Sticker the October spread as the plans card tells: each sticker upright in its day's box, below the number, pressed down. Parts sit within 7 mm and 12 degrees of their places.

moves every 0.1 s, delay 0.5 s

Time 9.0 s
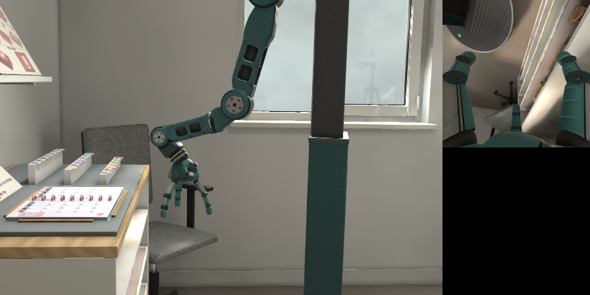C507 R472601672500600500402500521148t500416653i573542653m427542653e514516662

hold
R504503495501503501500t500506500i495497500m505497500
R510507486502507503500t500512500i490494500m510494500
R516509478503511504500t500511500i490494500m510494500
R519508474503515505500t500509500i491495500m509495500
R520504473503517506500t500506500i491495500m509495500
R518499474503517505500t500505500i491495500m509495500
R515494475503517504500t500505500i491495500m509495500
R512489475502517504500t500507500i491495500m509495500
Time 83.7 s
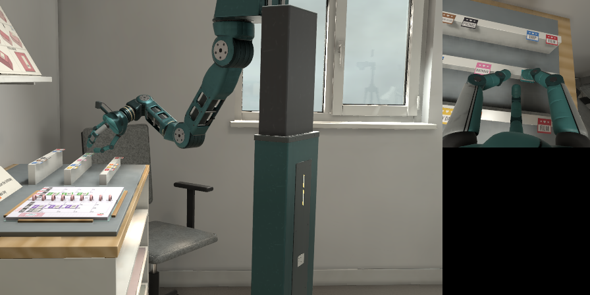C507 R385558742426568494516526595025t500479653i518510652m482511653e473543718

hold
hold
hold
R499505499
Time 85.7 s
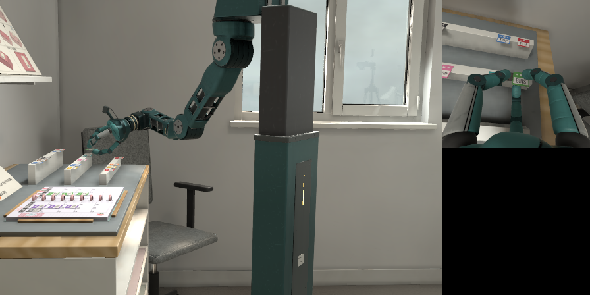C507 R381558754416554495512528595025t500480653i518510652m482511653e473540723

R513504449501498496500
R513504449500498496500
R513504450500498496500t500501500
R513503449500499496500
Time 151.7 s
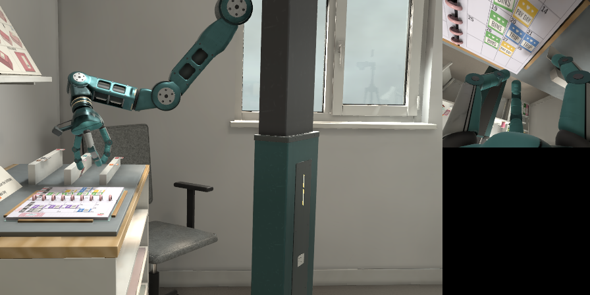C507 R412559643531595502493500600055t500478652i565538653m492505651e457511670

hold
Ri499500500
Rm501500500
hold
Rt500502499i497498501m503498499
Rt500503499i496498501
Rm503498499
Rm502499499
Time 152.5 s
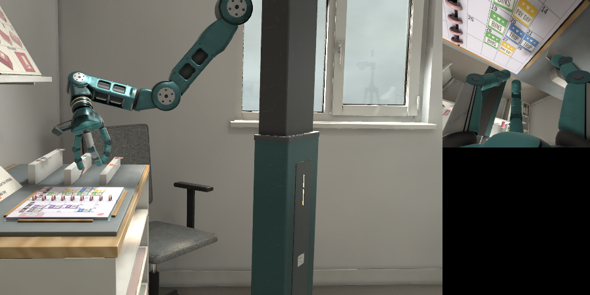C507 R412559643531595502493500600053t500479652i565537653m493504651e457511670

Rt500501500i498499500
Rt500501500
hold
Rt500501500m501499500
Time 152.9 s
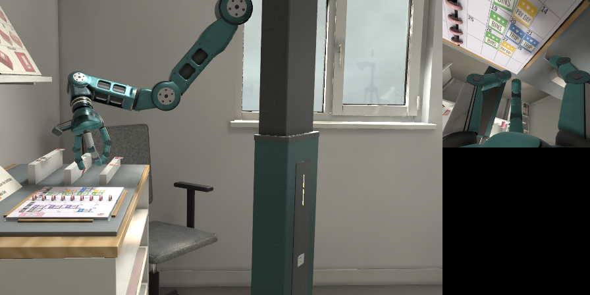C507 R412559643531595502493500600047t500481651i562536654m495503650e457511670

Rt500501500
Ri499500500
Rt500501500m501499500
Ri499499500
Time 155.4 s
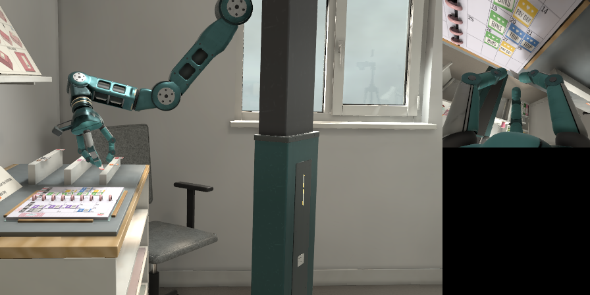C507 R412559643531595502493500600031t500473653i515509649m476514653e457511670

Rt500505500m504498500
hold
hold
Rt500502500i498499500m502499500
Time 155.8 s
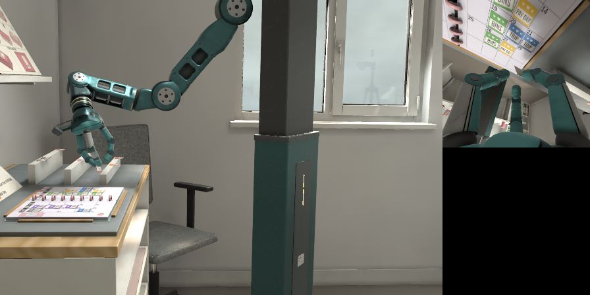C507 R412559643531595502493500600026t500477651i516510651m481511650e457511670

hold
hold
Rt500502499i498499499m502499499
Rt500501500i499499500m501499500
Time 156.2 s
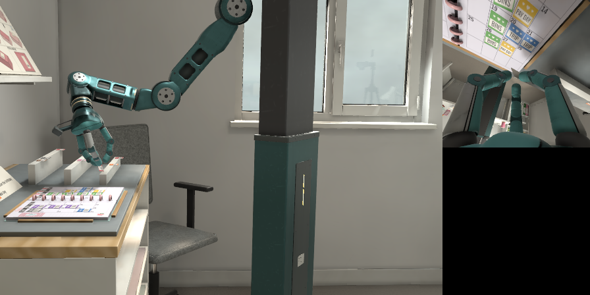C507 R412559643531595502493500600016t500482651i512507650m485509650e457511670

hold
hold
hold
hold
Ri501501501m499500501
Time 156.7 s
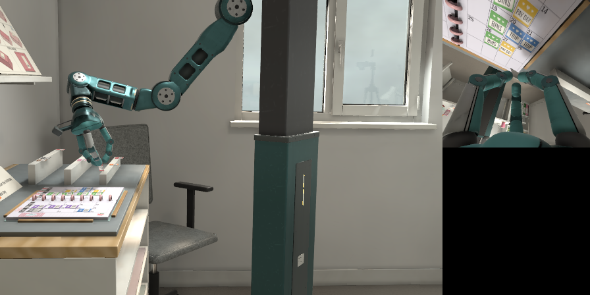C507 R412559643531595502493500600012t500484651i510506650m487507650e457511670

Rt500498501i504502501m498501501
Ri506503502m497502502
Rt500498501
Ri504502501
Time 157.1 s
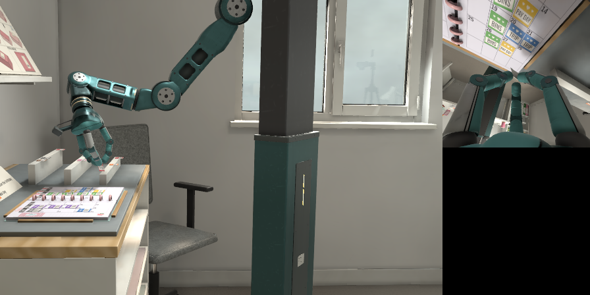C507 R412559643531595502493500600011t500484651i510506651m488507650e457511670

hold
Ri502501500
hold
hold
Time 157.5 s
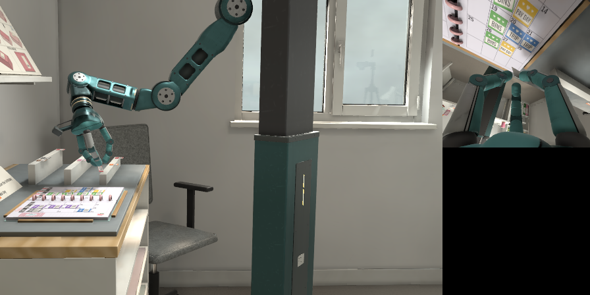C507 R412559643531595502493500600018t500482652i515508652m485509652e457511670

hold
R502502499502498498500
R504504498503496497500i499500500
R506506496505494496500
R508508495506492495500
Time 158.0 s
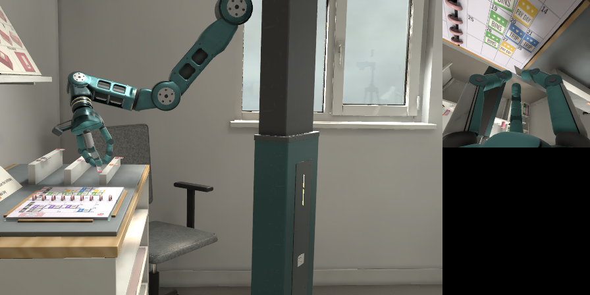C507 R412559643531595502493500600021t500482652i517510653m484509653e457511670

R508508495507492495500i499499500
R507508496506493495500
R505507497505494496500
R503506498504494497500
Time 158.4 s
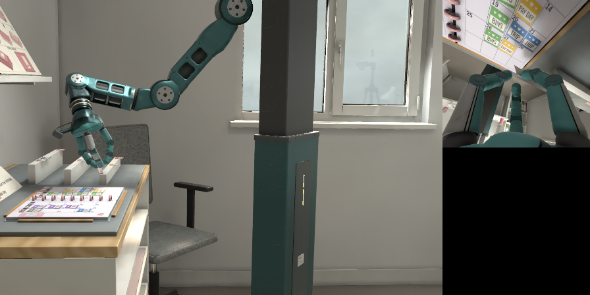C507 R413560642534594508488496599020t500482652i517510653m484509653e456510668

R502507499503496498500
R502509499502497498500
R502510499502498498500
R501510499502498499500
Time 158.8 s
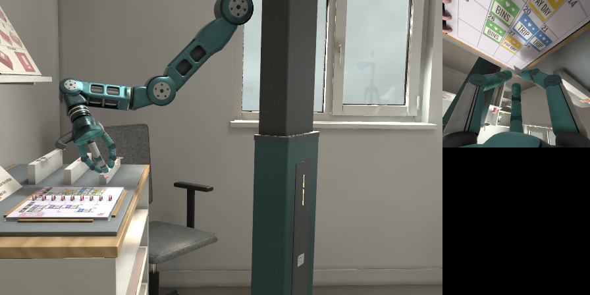C507 R416564641539590520476489597020t500482652i516509653m484509653e453506663

R500510500
R500508500
R499505500499500501500
R498502500499501502500
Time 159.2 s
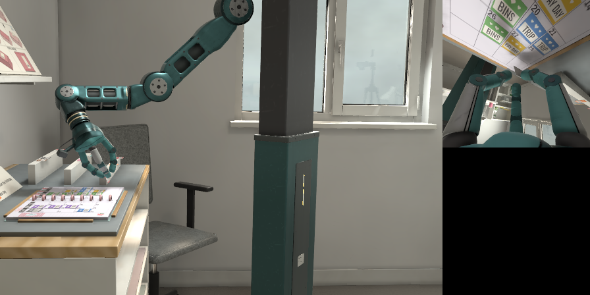C507 R417567641541587526471486595020t500482652i516509653m484509653e451503661

R497501500498501504500
R496501500497502506500
R496502501495503508500
R496503501494503510500
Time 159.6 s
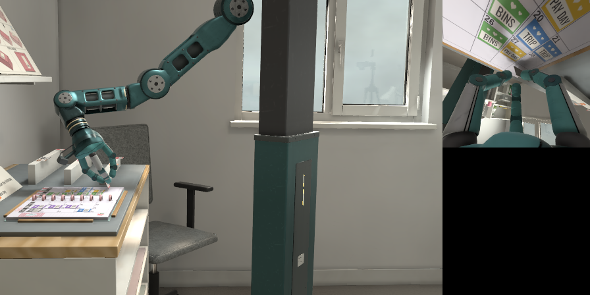C507 R417571640541587527470485594020t500482652i516509653m484509653e449502660

R496503501493504512500
R496503501492504513500
R496505501492504514500
R497506500492504514500
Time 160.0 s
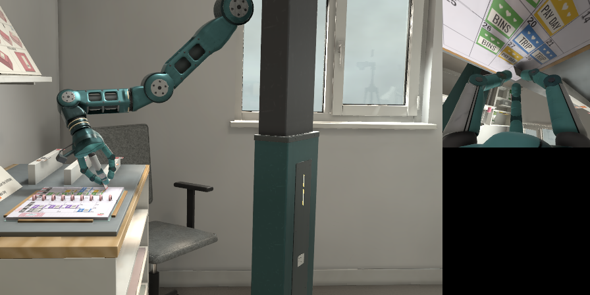C507 R415572640534591522474487596020t500482652i516509653m484509653e454507663

R498503500495503509500
hold
hold
hold
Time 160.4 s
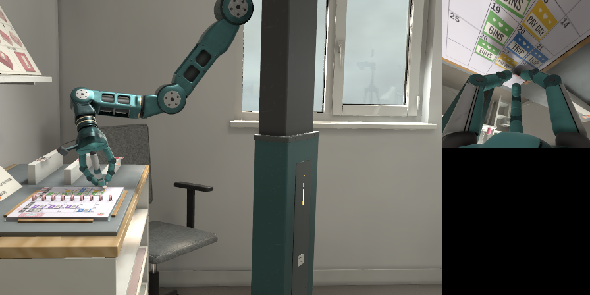C507 R413573640517598510482493598020t500482652i516509653m484509653e464515668

hold
hold
R500502500497502504500
R499504501495503508500
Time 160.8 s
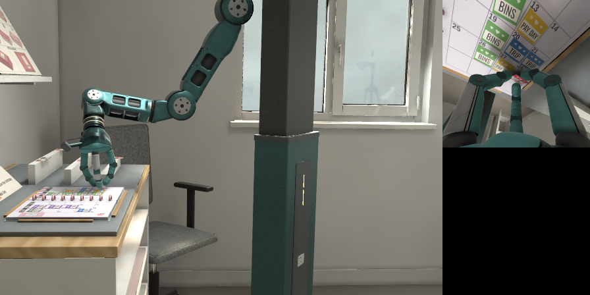C507 R412574640509599505485496599020t500482652i516509653m484509653e469518669

R499505501496502507500
R499504500498501506500
R500505500499501507500
R501504500499500508500
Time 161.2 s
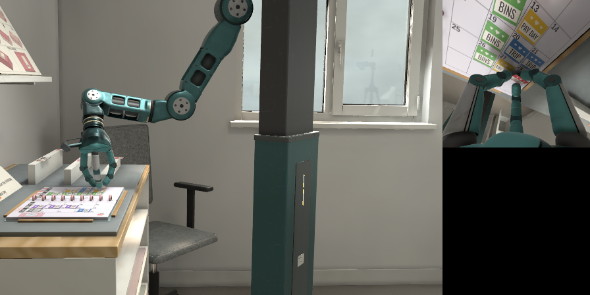C507 R412574640507600503486497599020t500482652i516509653m484509653e470519670

hold
hold
R498505499500500500500
Rm499501501
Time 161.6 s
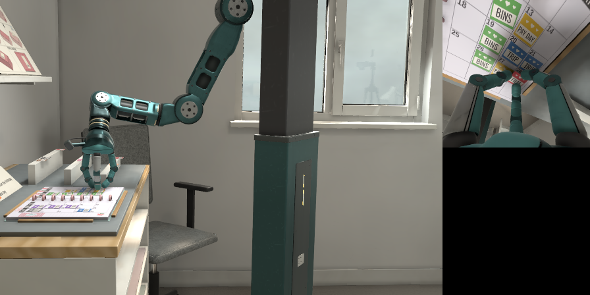C507 R411576640496600500488500599020t500482652i516509653m484509652e476522672

R499504499
R499502499m499501502
R499499500
hold
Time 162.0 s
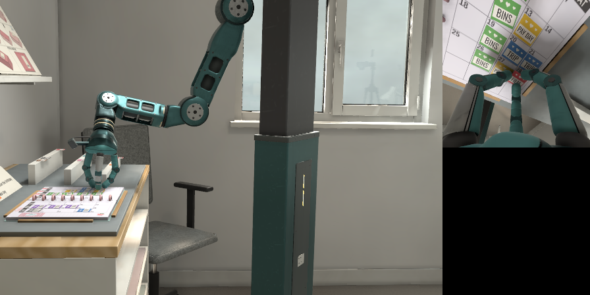C507 R412576640492600499488500599020t500482652i516509653m485509652e478523672

hold
hold
R500498500
R500496501500501500500
R499496502500505499500
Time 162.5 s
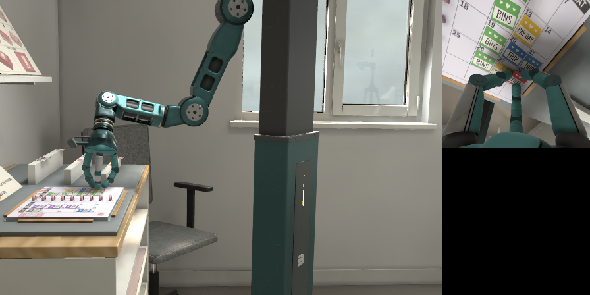C507 R411575640492600499488500599020t500482652i516509653m484509653e478523672

R500498503500510498500m500500499
R500499504499513498500
R500499504499514498500
R500499504499513498500
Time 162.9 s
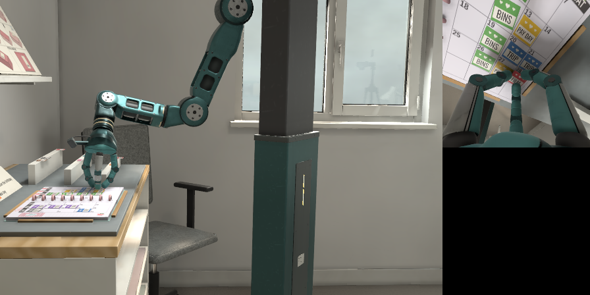C507 R411575640492600499488500599020t500482652i516509653m484509653e478523672

R500499503500512498500
R500499502500508499500
R500500500
hold
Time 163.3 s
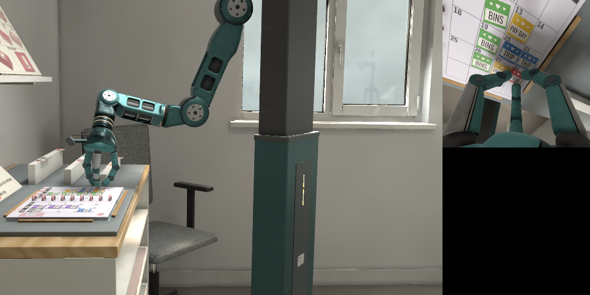C507 R411574642494600499503501600020t500482652i516509653m484509652e480524673

hold
R500500497499503502500
R499500493499508505500
R499500490498511508500
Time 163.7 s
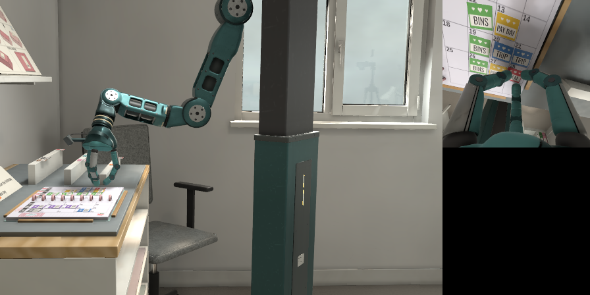C507 R412573643497600500518501598020t500482652i516509653m484509652e481524673

R500500489497513510500
R500500490497513509500
R499500491498511507500
R499502494499507505500
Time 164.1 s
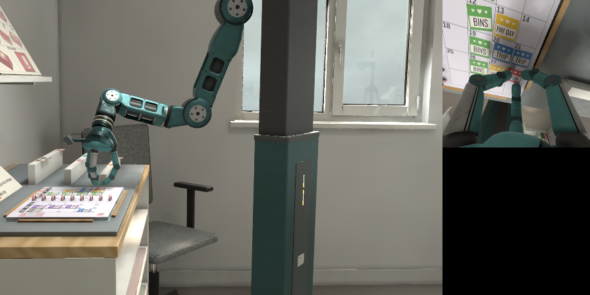C507 R411574642495600499521502598020t500482652i516509653m484509652e483525673

R499505496499504503500
R499505498
R500504500
hold
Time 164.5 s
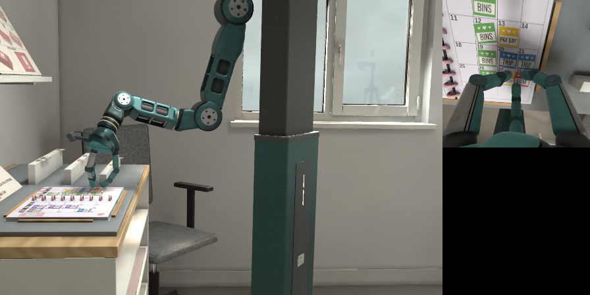C507 R411574637482598498538509592020t500482652i516509653m484509652e491527673

R500502502
R500502503
R500501503
R500501504m499501502
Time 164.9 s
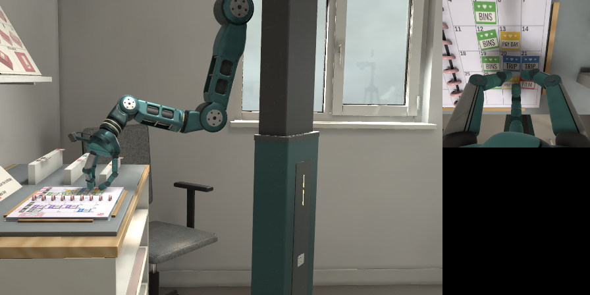C507 R410575636478597498543512590020t500482652i516509653m484509652e493527673

R500501505m498501502
hold
hold
R499502504501500500500m497502502
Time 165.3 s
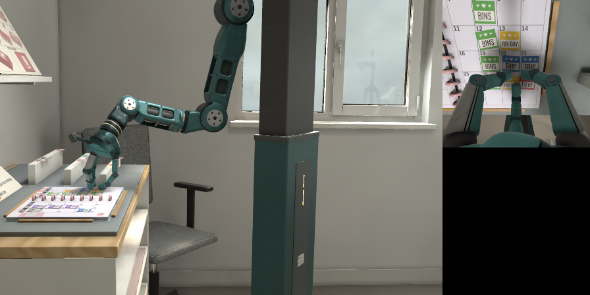C507 R410575636478597498543512590019t500482652i516509653m485509651e493527673

R499502505
R499502506m496502502
R499502507
R499502508
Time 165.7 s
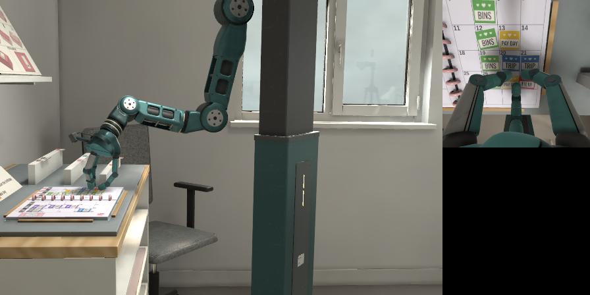C507 R410575637478597497543512590019t500482652i516509653m486508652e493527674

Rm496502501
R500502508
Rm496502501
Rm496503502
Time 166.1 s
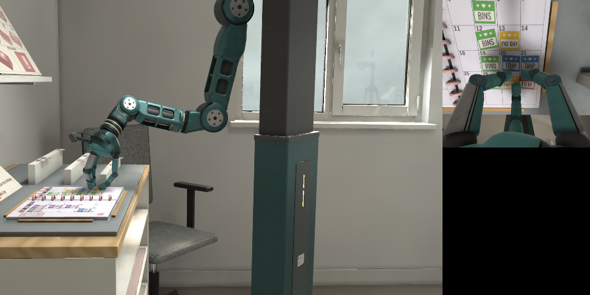C507 R410575637478597497543512590019t500482652i516509653m485508652e493527674

hold
Rm495503502
R500502501
hold
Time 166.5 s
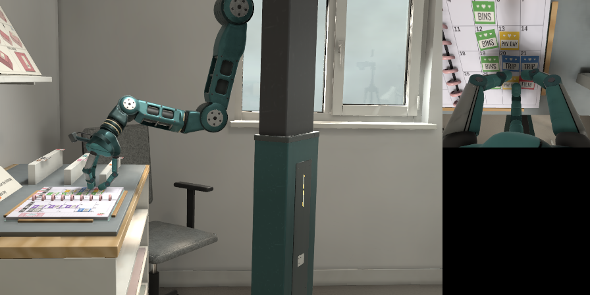C507 R410575637478597497543513589019t500482652i516509653m485509652e493527674

R501501497
R501500495t500501501i498499500m498501502
R500497497t500501500i498499499m501500500
R500495501t500502499i496498498m503498499
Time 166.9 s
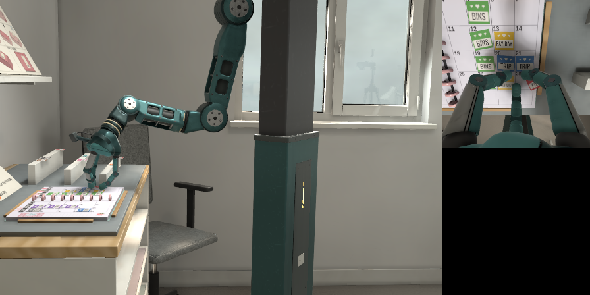C507 R410575639478597498543512589020t500482652i516509653m484509652e493527674

R500496505500504495500t500502499m504498498
R502500509500508489500
R501502511500511486500t500501501i500500502m501499501
R501503511500511486500t500501500i500500501m501500500
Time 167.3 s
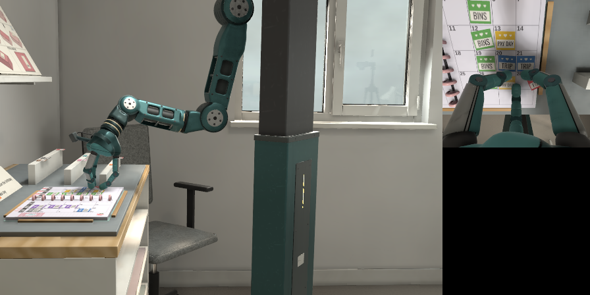C507 R410575638478597498543511590020t500482653i515509653m484509653e493527674

R500501507500507491500t500500501i501501501m499501501
R501500503500503496500m500500501
hold
Rt500501500
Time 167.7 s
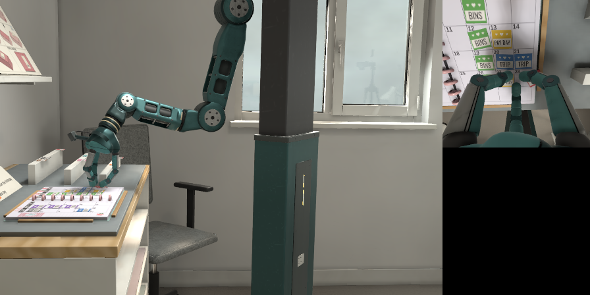C507 R411574640488599499550507586013t500484652i512507651m487508651e489526673

Rt500503500i499499500m502499500
R498500504502503501500t500503499i498499499m503498498
R497499508504507501500t500505497i494496497m507496496
R497498512506511501500t500501500i498499500m502499500
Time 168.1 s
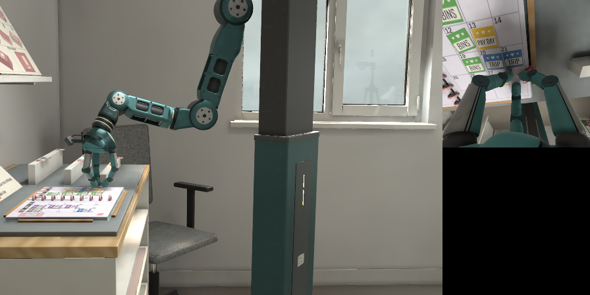C507 R412575643500600499558501581015t500484653i513508652m486508653e486526673

R497498515508513502500t500502499i498499499m502499499
R496498516509515502500t500503499i498499499m502499499
R495498516509515502500t500499501i501501501m499501501
R496499513507513502500t500499500i500500501m500500501
